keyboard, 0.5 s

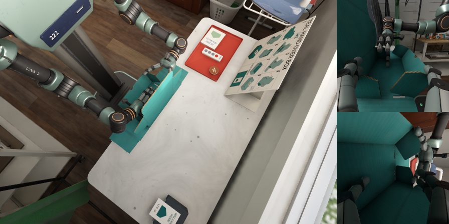R -131 787 300, 47 57 67, 32 -82 47, 104, tips 0 -61 145, 12 61 147, -12 61 147. L -95 764 399, -56 8 -82, -82 7 57, 126, tips 0 77 143, 12 -74 146, -12 -75 145. Base. Camera 853, -4 96 28, 100 4 0

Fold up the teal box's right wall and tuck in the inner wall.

R> z22 L> d3 r1 s5 x17 thumb 0 -9 3 index 0 7 2 middle 0 8 3
